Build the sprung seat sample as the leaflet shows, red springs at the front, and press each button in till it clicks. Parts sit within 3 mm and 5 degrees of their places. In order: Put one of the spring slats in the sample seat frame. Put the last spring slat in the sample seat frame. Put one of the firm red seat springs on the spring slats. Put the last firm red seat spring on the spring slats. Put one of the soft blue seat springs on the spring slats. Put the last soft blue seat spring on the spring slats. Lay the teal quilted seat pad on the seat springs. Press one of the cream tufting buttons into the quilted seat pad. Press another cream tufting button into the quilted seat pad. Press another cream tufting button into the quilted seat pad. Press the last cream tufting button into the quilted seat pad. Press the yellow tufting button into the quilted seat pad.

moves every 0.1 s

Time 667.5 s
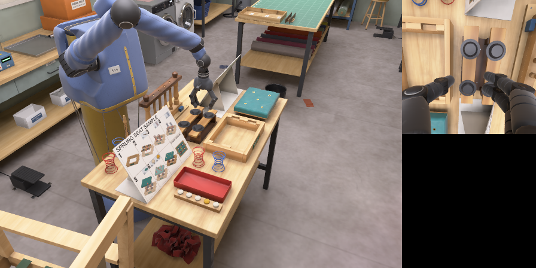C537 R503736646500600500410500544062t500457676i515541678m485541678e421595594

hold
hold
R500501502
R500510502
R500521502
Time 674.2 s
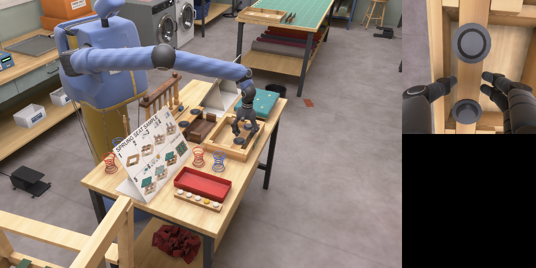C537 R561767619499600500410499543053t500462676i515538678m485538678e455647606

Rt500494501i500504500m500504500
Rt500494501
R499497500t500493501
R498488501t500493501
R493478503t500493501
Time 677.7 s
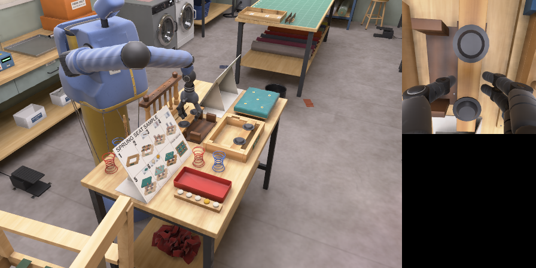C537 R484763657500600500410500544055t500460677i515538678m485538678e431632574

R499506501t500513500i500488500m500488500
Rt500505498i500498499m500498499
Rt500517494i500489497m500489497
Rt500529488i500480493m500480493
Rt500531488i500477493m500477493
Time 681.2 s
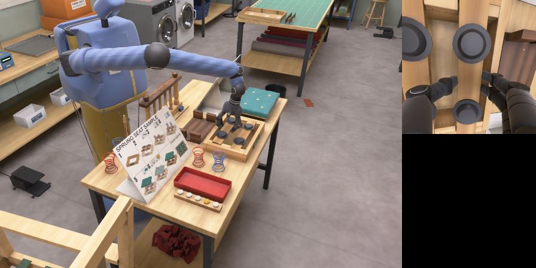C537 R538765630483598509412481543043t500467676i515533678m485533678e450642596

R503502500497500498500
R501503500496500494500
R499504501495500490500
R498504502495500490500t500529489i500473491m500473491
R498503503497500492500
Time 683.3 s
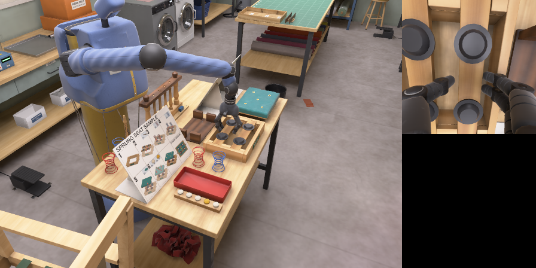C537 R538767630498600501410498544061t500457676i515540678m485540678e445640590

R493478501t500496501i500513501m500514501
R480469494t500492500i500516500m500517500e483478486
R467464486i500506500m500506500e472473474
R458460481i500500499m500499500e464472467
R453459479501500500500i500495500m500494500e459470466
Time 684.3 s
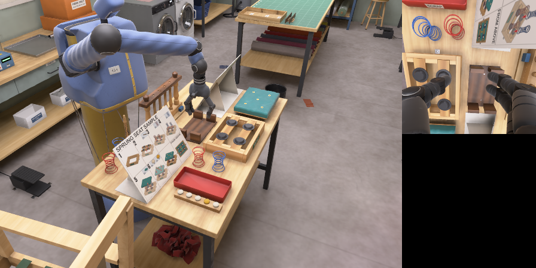C537 R496727612501600500410501544078t500449677i515550678m485550678e406611563

R451459480500500501500e449476480
R451460479e447479481
R450463478e445482483
R447467478e443486483
R445472477e441490483
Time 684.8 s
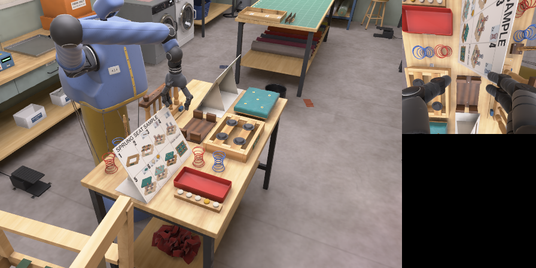C537 R467707600501600500410501544078t500449677i515550678m485550678e374599553

R443479476e439495482
R441486475e437500482
R440493475e437505483
R440499474e436511484
R440504474e436516485
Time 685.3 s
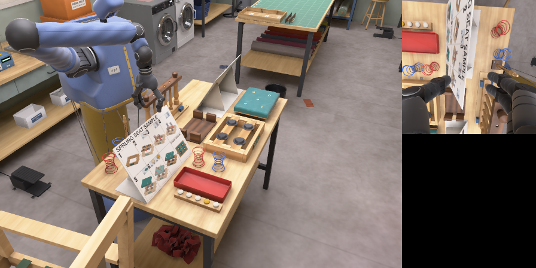C537 R434703586501600500410501544078t500449677i515550678m485550678e338600544

R440508475e436520486
R440510475e436524488
R440511475e435527491
R440511475e434531494
R441513476499501501500e435533498
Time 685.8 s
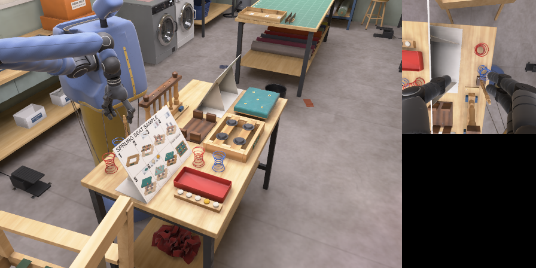C537 R401710571501600501410501544078t500449677i515550678m485550678e301614539

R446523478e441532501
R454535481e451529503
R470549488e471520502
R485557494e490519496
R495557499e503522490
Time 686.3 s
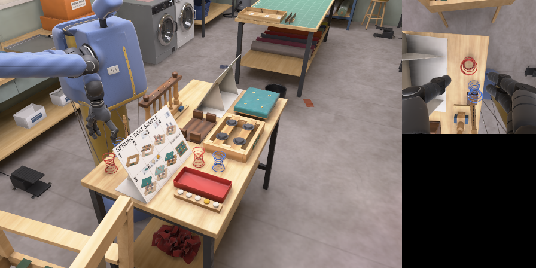C537 R384734564500600500410500544078t500449677i515550678m485550678e281627539

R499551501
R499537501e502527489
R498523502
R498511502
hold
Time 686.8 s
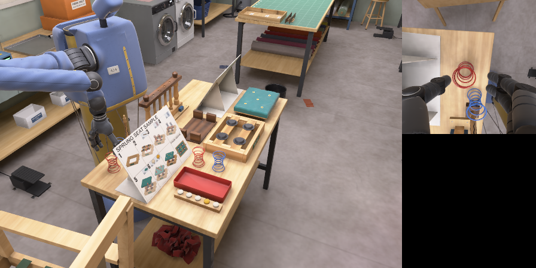C537 R383749563500600500410500545078t500449677i515550678m485550678e284636534

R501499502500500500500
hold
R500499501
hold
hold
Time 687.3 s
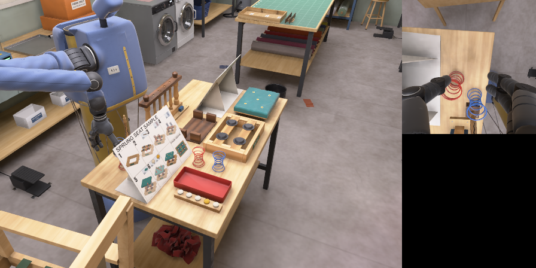C537 R383750563500600500410500544078t500449677i515550678m485550678e284636534

R508501504
R517504507
R527507510
R531510511
R525518509e532499493
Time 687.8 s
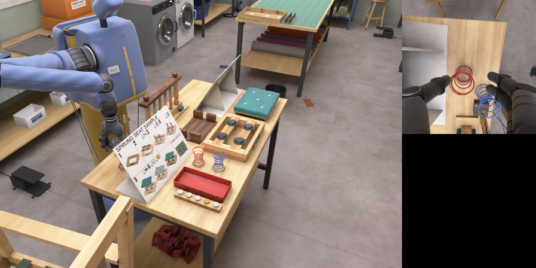C537 R396754567499600500410499544078t500449677i515550678m485550678e300632531

R516526507e523507493
R507529504e512516492
R502528502t500504500i500496500m500496500e503525491
R499522501t500512500i500488500m500488500e498524493
R499516502m500488500
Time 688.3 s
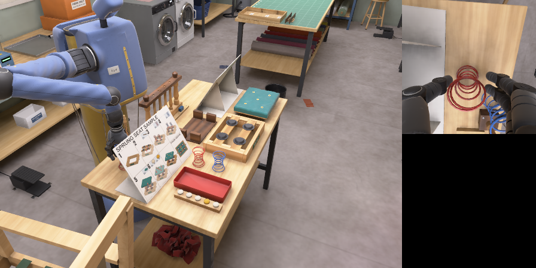C537 R398769568500600500410500545065t500456677i515544678m485544678e310639527

R500508502t500512500i500488500m500488500
Rt500512500i500488500m500488500
Rt500512500i500487500m500488500
Rt500512500i500487500m500488500
Rt500502499i500500499m500498499
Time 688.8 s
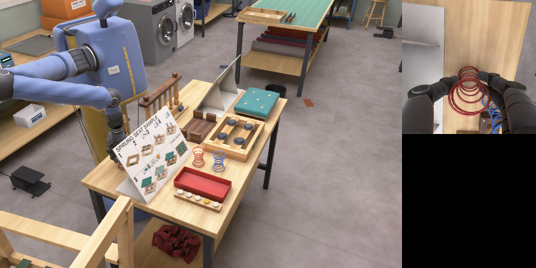C537 R398770568500600500410500545040t500467678i515527679m485533679e310641526

Rt500505497i500501498m500494497
R500493501t500510496i500498498m500491497
R500483501
R500470502t500510497i500495499m500488497
R500458502i500495499e485481508
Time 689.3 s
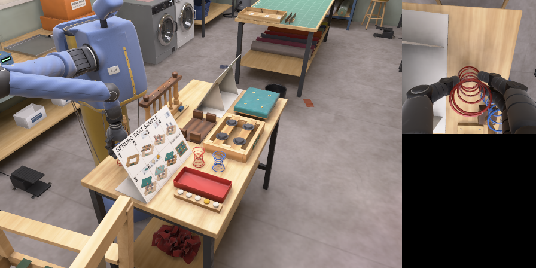C537 R398761568500600500410500545040t500468676i515527677m485534678e307638528

R500448502t500510498m500487497e483476511
R500444502e482476512
R500443501e482477512
R500442500e484477513
R501442501e486478513
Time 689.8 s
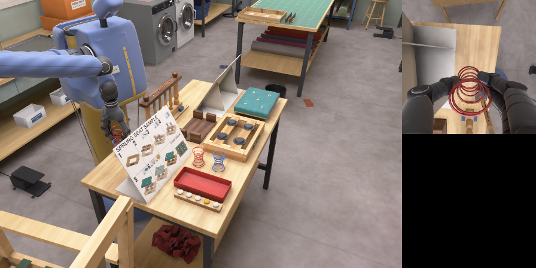C537 R398731568501600500410501544040t500468677i515527677m485534678e298624535

R501442502e488478513
R501441501e490477514
R500441501e490478514
R501444502e492479514
R500449502e493475517
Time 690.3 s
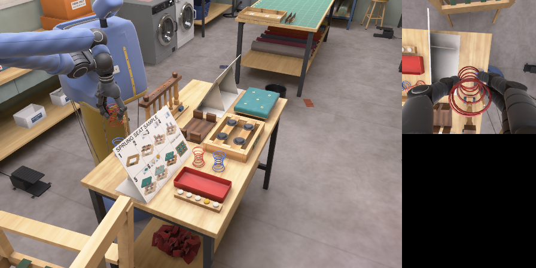C537 R398700568501600500410501544040t500468677i515527677m485534678e293611543

R501458501e494474518
R501470502e496480514
R500482502e497489508
R500492501
hold
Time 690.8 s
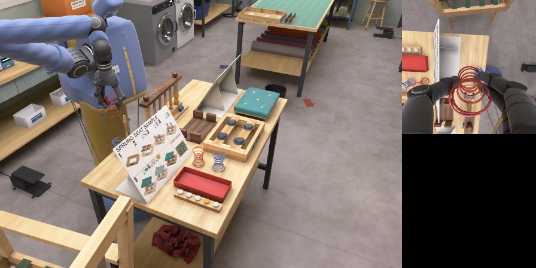C537 R398689568500600500410500544040t500468677i515527677m485534678e291601550

hold
hold
B499503500
B496510499
B491521497
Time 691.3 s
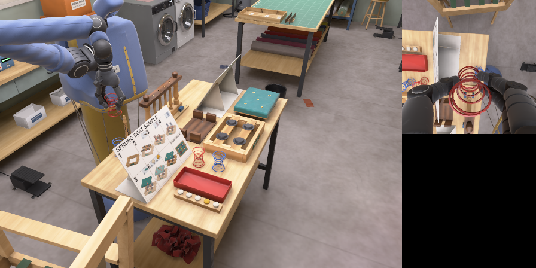C537 R399690570500600501411500545040t500468677i515527677m485534678e292600552

B486532495
B482541494
B480549493
B478555492
B476558491
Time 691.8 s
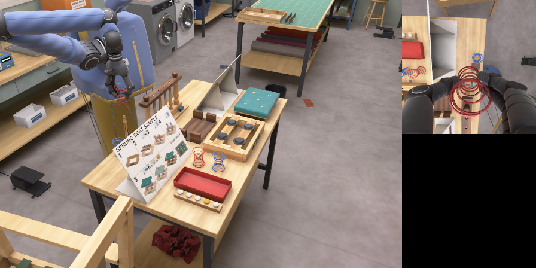C537 R405689596500600500412500547040t500468677i515527677m485534678e297600577

B475559491
B476557492
B477553492
B480548493
B484540494
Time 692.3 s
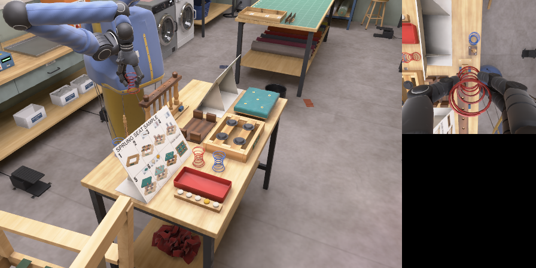C537 R413689624500600500413500550040t500468677i515527677m485534678e304601609

B487530496
B492519498
B497508499
hold
hold
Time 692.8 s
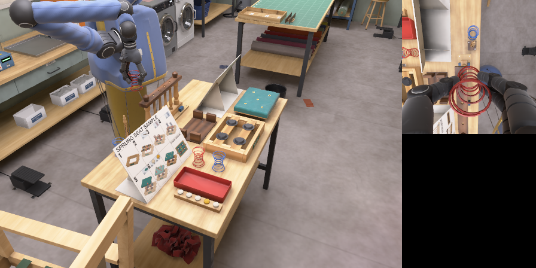C537 R414690630500600500414500550040t500468677i515527677m485534678e306601619

hold
hold
hold
hold
hold
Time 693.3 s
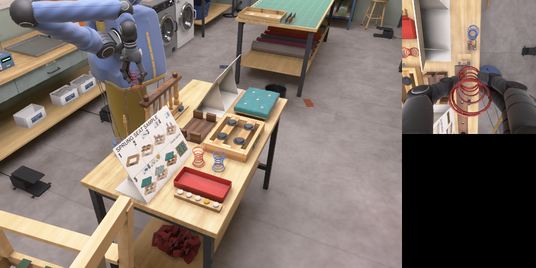C537 R415689631500600500413500550040t500468677i515527677m485534678e307600619

R501488501e498494505
R507481503e502483511
R524491504e520479508
R543508505500499500500e540484499
R555518503e553491492
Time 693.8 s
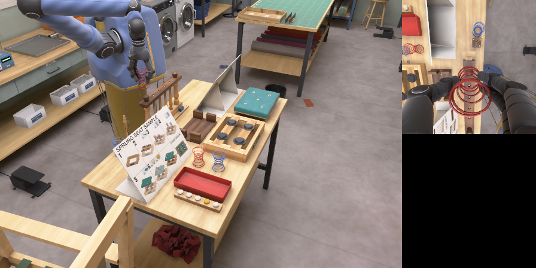C537 R428688631499600500413499549040t500468677i515527677m485534678e317591622

R559522503500499500500e558496489
R560523503e559500489
R559523505e558503491
R559522505499499498500e558506492
R559522505e559508494
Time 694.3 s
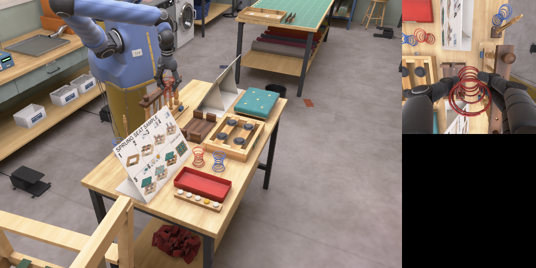C537 R461701632498600500412499548040t500468677i515527677m485534678e352589618

R560523504e559510496
R561523504500499498500e558513498
R560523504e558515501
R560523504e558516503
R560523504e558518505
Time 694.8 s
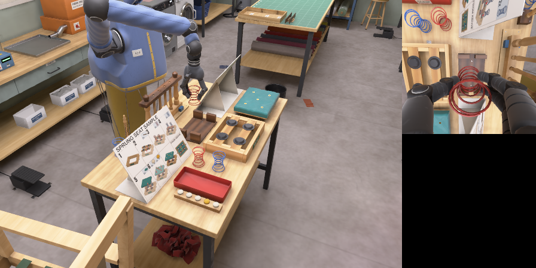C537 R494715633499600500412499548039t500468677i515527677m485534678e387595619

R560523504499499499500e558520508
R560523504e557522511
R560523504500499498500e556523513
R560523504
R560522504499499498500
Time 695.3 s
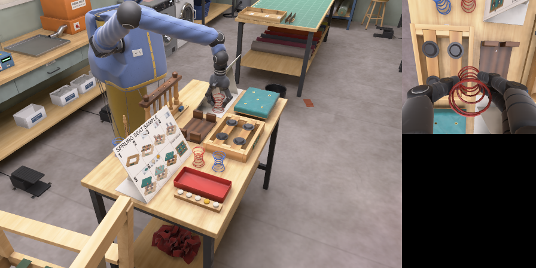C537 R527728634499600501411498546040t500468677i515527677m485534678e419605627

R560523504
R560523504
R560523504499499499500
R559523504
R553521504
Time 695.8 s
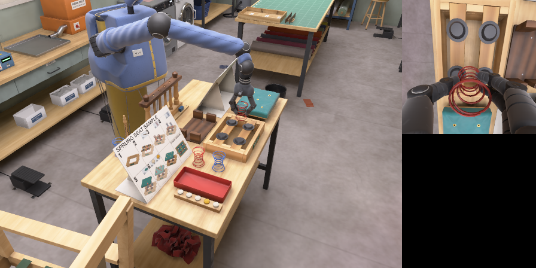C537 R560741635498600501411498545040t500468677i515527677m485534678e450622643

R543520503
R526518502
R510516502
R501509500
hold
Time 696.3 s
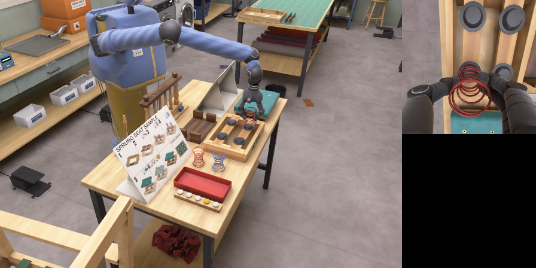C537 R569749635499600500411499545040t500468677i515527677m485534678e462633651

hold
hold
R498505500
R497511497e501518493
R497512497e502522492
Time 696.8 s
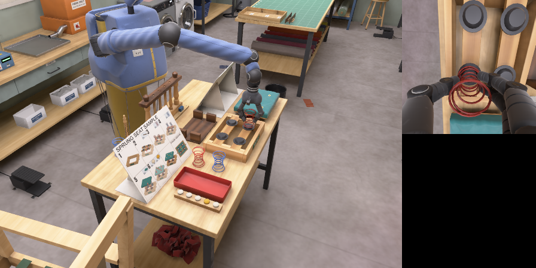C537 R569752635500600500411500545039t500468677i515527677m485534678e461636649

R498510500e503518496
R499505502e504512500
hold
R500500502
R500500502
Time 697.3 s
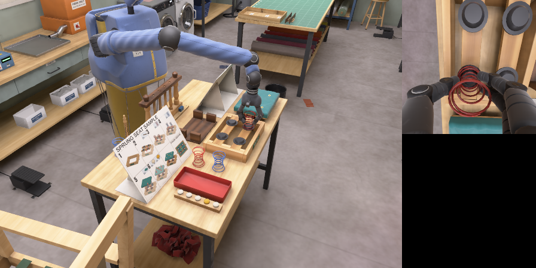C537 R568755634500600500411500545039t500468677i515527677m485534678e461639647

Rt500508498i500497499m500491498
Rt500503500i500499500m500497500
Rt500499500i500501500m500501500
Rt500498500i500502500m500502500
Rt500497500i500504500m500503500
Rt500496500i500505500m500504500
Rt500488500i500514501m500511500
Rt500484500i500519501m500515500
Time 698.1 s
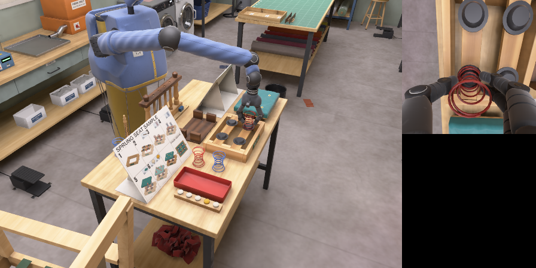C537 R569755634500600500411500545051t500462677i515533677m485539678e461640647

Rm500510500
hold
hold
hold
R500497501
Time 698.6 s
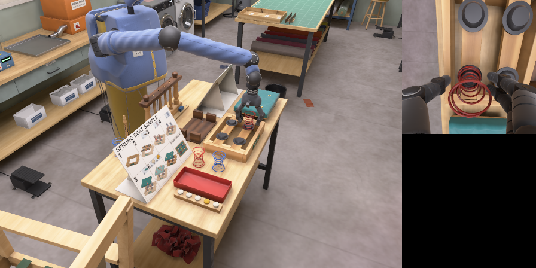C537 R569755634500600500411500545077t500449677i515549678m485549678e461640647

R500487502
R498476501
R492467495500501500500
R483465488500503500500
R469478475500506500500
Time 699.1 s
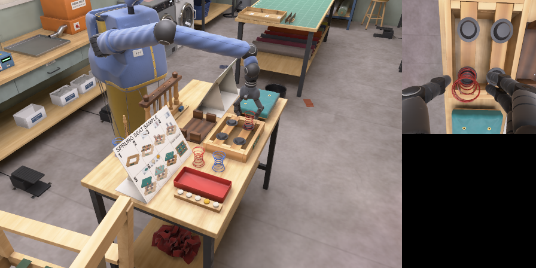C537 R563741630500600499412501548077t500449677i515549678m485549678e456631645

R456494463500509500500
R449503457501511500500
R448504457501511501500e458499461
R448504458500510501500e459498466
R449503458500510501500
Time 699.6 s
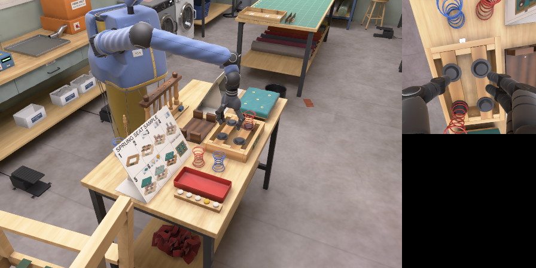C537 R535743606501600500423501564077t500449677i515549678m485549678e431627623

R448503458500511501500
R448504457500511501500
R448504457500511500500
R449504458500511500500e459505477
R453504462500510501500e466504483
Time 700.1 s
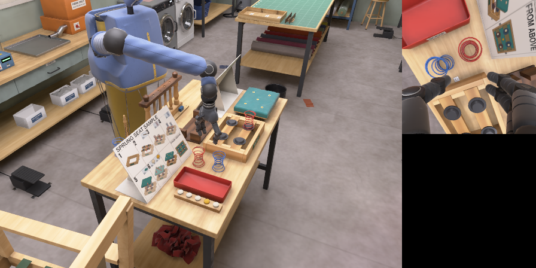C537 R507746582501600500438500579077t500449677i515549678m485549678e405628607

R460503467500508501500e472506486
R473506479500505501500
R485508489499503501500
R495506496
R499501500500501500500
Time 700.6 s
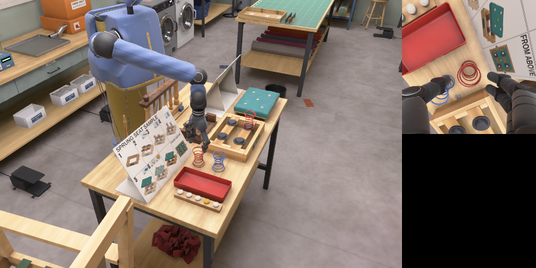C537 R496750573500600500444500583077t500449677i515549678m485549678e395631602

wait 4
R500498502
hold
hold
R500498502
hold
R500500502
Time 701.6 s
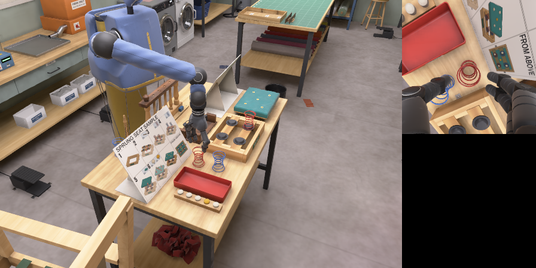C537 R496750573500600500445500583077t500449677i515549678m485549678e394631602

R501511501
R502523500
R502534500
R501537501t500504500i500496500m500496500
R500532502t500512500i500488500m500488500e508520497
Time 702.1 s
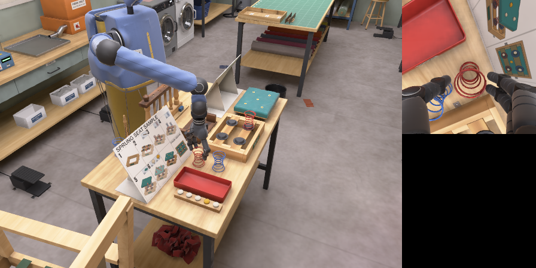C537 R497764573500600501445499583077t500449677i515549678m485549678e397639600

R500522502
R500510502t500512500i500488500m500488500
Rt500513500i500488500m500487500
Rt500513500i500488500m500487500
Rt500512500i500488500m500488500
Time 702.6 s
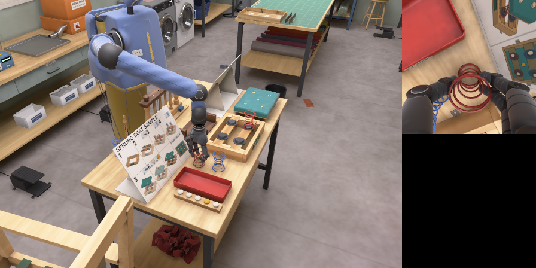C537 R497770573500600500445500583044t500466677i515533678m485532679e398642599

R500497501t500502499i500499499m500499499
R500488501t500506497i500496498m500497498
R500476501t500510495i500493496m500494496
R500461502
R502450503t500512497i500490498m500490498
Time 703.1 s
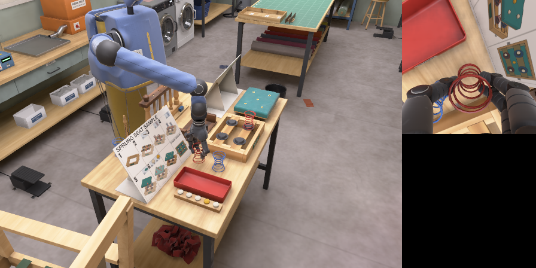C537 R497761573500600500445500583040t500468676i515532678m485531678e396637600

R514449509
R528456517e529480518
R544474524m500491498
R554491529
R557501531
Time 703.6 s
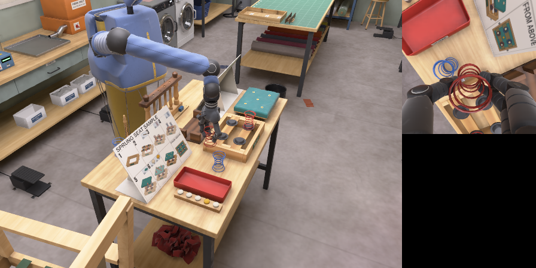C537 R515743582500600500445500583040t500468676i515531678m485530678e411629610

R557501531
R556500531
R554500531e556513536
R550500528
R542502524
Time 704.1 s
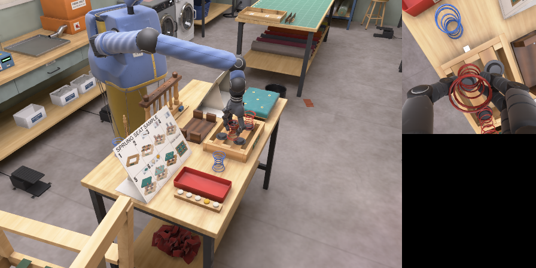C537 R545744598499600501445499583040t500468676i515531678m485530678e441635627

R525509515
R511513507
R502508502
hold
R499498502
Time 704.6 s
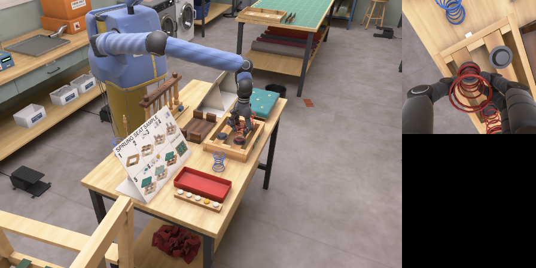C537 R552749601500600500445500583040t500468676i515531678m485530678e447640631

hold
R500500502
R500506502
R500512503
R500512502
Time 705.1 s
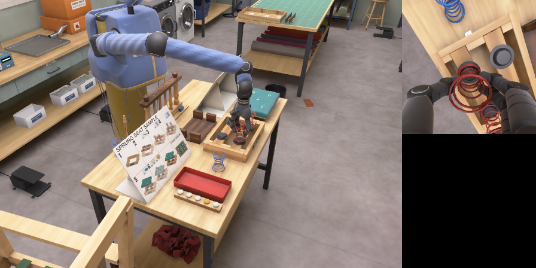C537 R553752602500600500445500583040t500468676i515531678m485530678e448642631

R500509502
R499504502
hold
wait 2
R500500502t500506499i500495499m500496499
Rt500499500i500499500m500499500
